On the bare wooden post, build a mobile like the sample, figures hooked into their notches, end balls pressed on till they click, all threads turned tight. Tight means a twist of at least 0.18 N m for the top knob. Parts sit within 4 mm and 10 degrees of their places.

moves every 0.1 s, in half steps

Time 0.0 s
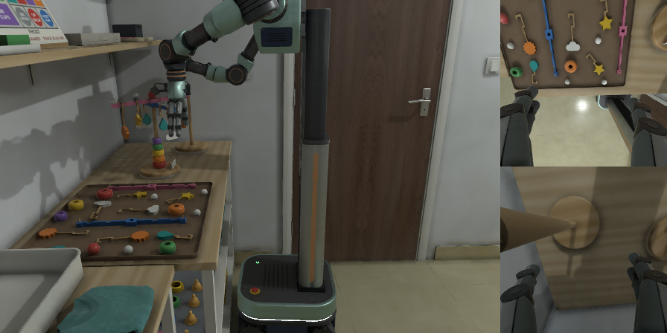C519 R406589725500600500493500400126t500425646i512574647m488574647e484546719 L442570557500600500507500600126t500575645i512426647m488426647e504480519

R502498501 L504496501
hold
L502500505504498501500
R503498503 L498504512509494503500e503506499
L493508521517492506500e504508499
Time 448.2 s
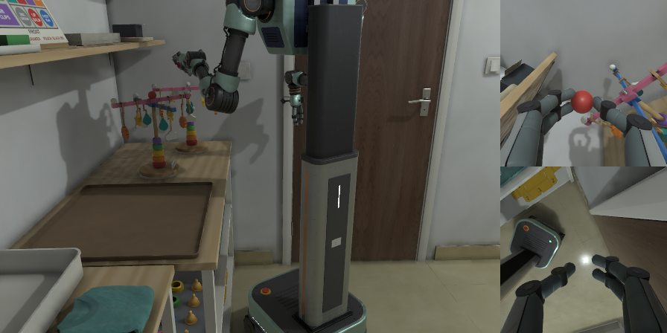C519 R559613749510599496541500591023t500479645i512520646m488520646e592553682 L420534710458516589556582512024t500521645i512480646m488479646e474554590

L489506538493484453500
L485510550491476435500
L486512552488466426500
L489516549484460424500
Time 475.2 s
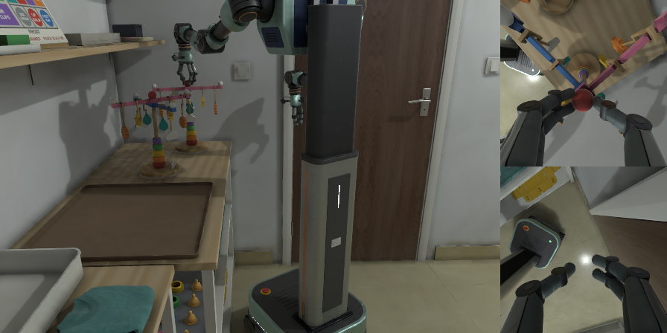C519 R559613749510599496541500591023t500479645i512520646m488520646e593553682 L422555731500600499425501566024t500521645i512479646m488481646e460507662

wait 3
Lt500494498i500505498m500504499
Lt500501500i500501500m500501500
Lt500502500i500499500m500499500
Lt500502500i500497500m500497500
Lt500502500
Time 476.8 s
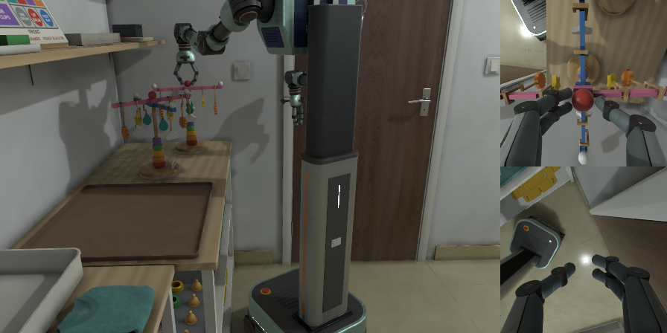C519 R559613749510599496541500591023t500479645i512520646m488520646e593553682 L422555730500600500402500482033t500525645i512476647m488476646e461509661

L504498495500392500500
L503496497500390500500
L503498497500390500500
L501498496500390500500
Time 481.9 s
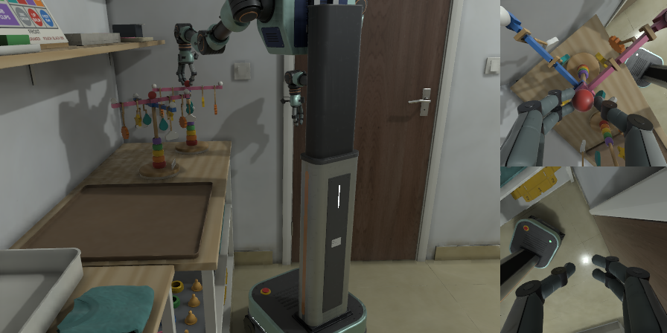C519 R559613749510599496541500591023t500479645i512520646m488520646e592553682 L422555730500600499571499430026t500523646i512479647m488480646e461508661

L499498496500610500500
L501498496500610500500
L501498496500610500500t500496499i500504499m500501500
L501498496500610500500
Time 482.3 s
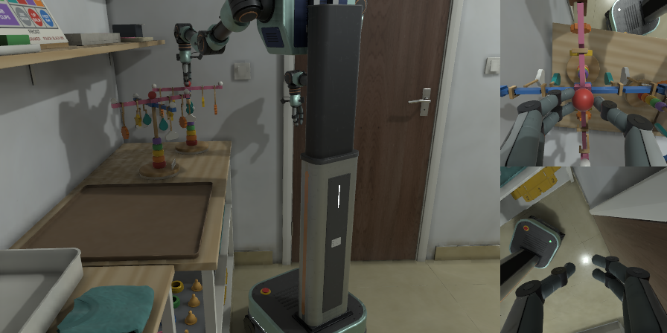C519 R559613749510599496541500591023t500479645i512520646m488520646e592553682 L422555730500600499508499400025t500522645i512479647m488480646e461509661

L501498496500608500500
L501498496500608500500
L501498496500610500500
L501498496500610500500
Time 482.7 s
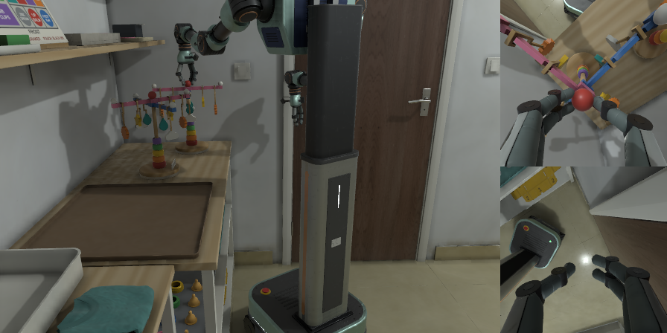C519 R559613749510599496541500591023t500479645i512520646m488520646e593553682 L422555730499600500427499432026t500522645i512479647m488480646e461509661

L501498496500610500500
L501498496500610500500
L501498496500610500500
L501498496500610500500
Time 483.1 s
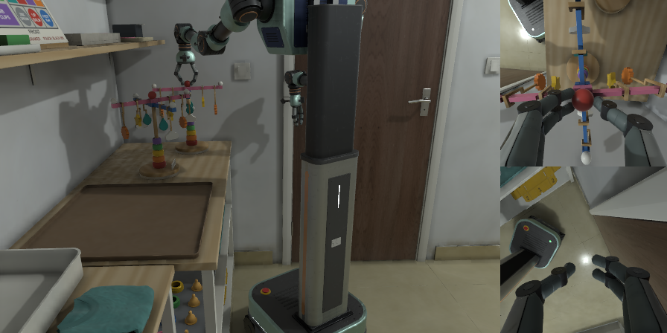C519 R559613749510599496541500591023t500479645i512520646m488520646e593553682 L422555731499600500400499506026t500522645i512479647m488480646e461509661

L501498496500610500500
L501498496500600500500
L501498496500582500500
L501498496500556500500
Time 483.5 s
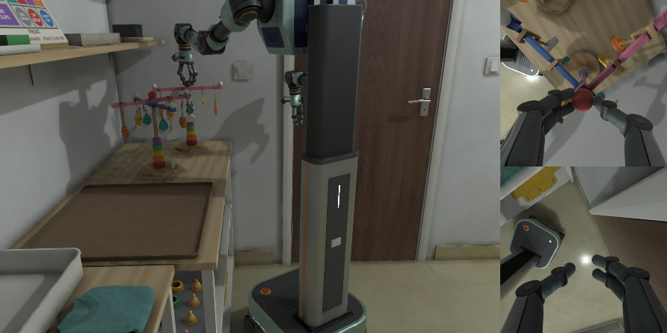C519 R559613749510599496541500591023t500479645i512520646m488520646e593553682 L422555731500600500425500566026t500522645i512479647m488480646e460509661

L499498496500526500500
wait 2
L499498496500500500500t500498499i500504499
Lt500499500i500501500m500501500
Lt500501500i500499500m500499500
Lt500502500i500498500m500498500
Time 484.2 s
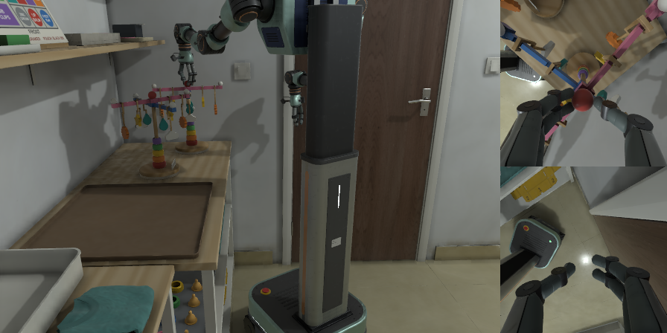C519 R559613749510599496541500591023t500479645i512520646m488520646e593553682 L422555731500600500430500571027t500523645i512478647m488479647e460508661

Lt500503500i500497500m500497500
L501498496
Lt500501500
hold
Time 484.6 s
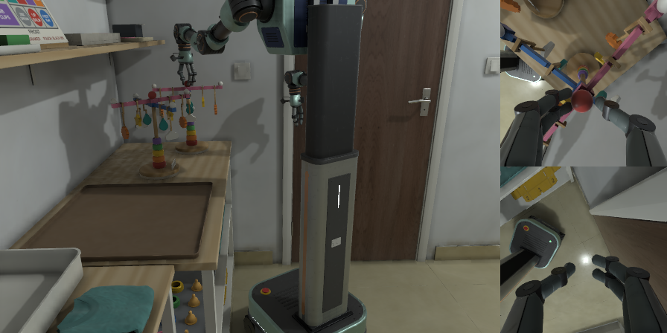C519 R559613749510599496541500591023t500479645i512520646m488520646e593553682 L421555731500600500429500571032t500525646i512475647m488477647e460508661

L503498497500496500500m500499500
L503498497500474500500
L501496496500446500500
L502496494500418500500
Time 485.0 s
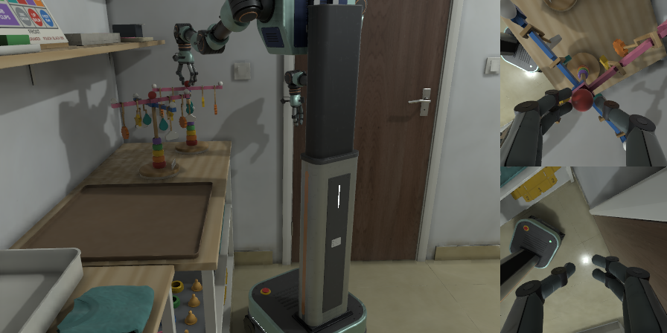C519 R559613749510599496541500591023t500479645i512520646m488520646e593553682 L422555731500600500413500549033t500525646i512475647m488476647e460508661

L502498494500400500500
L502500494500394500500
L501498496500390500500
L502498494500390500500
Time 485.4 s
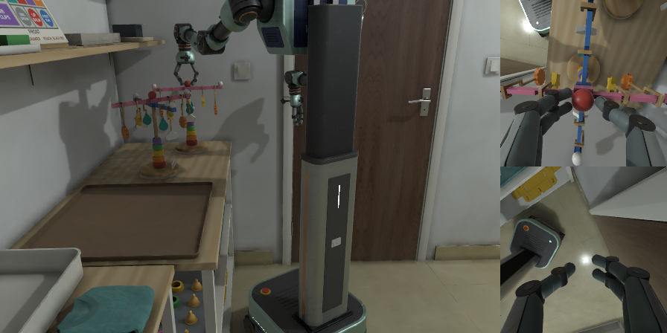C519 R559613749510599496541500591023t500479645i512520646m488520646e593553682 L422555731500600500404500473033t500525646i512475647m488476647e460508661

L502496494500392500500
L502498494500392500500
L501496496500390500500
L501498496500392500500
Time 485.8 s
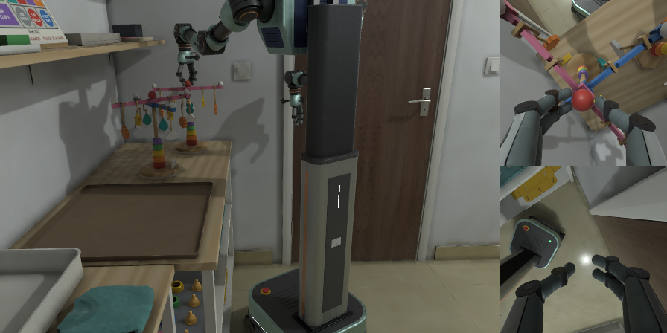C519 R559613749510599496541500591023t500479645i512520646m488520646e593553682 L422555730500600500454500411033t500525646i512475647m488476647e460509661

L501498496500390500500
L503498497500392500500
L503498497500390500500
L503498497500390500500
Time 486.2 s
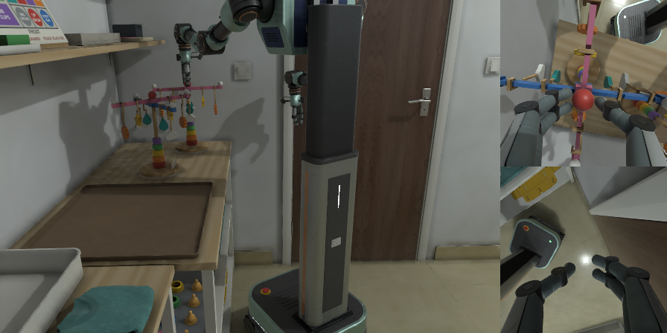C519 R559613749510599496541500591023t500479645i512520646m488520646e593553682 L422555730500600500531500405033t500525646i512475647m488476647e460509661

L501498496500390500500
L501498496500390500500
L501496496499392502500
L503498497499390502500
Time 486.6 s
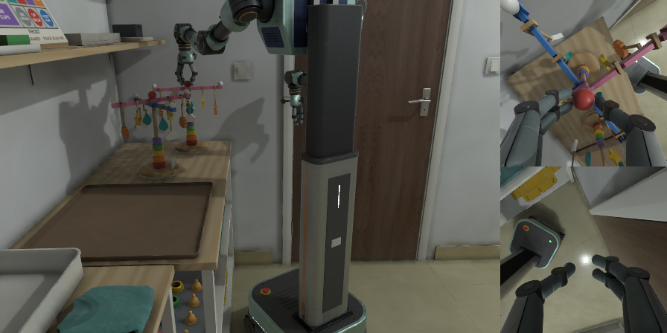C519 R559613749510599496541500591023t500479645i512520646m488520646e593553682 L422555730500600499590500456033t500525646i512475647m488476647e460508661

L503498499500390500500
L503498499502390501500
L501496496502390501500
L501498496500390500500
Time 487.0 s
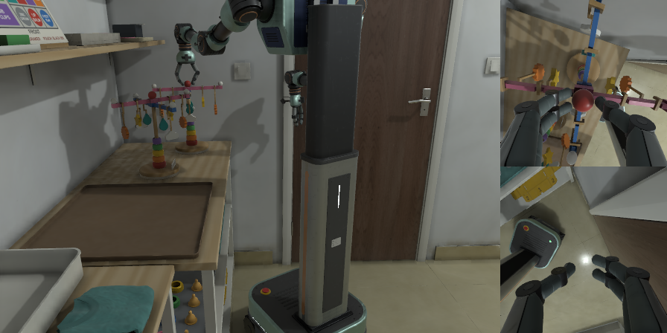C519 R559613749510599496541500591023t500479645i512520646m488520646e593553682 L422555730500600500593500536033t500525646i512475647m488476647e461509661

L499498496500390500500
L501498498500392500500
L501500496500388500500
L501496496500390500500
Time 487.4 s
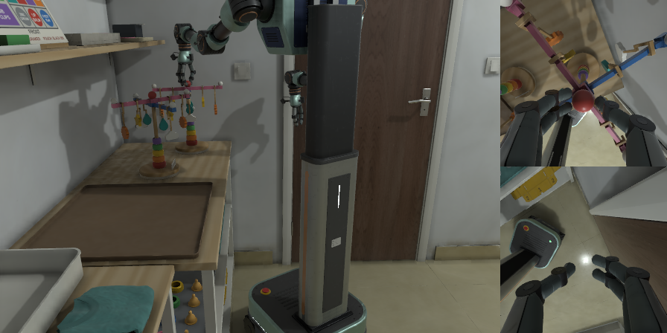C519 R559613749510599496541500591023t500479645i512520646m488520646e593553682 L422555731500600500539500592033t500525646i512475647m488476647e460508661

L501498496500394500500
L501498496500408500500
L501498496500430500500
L501498496500460500500
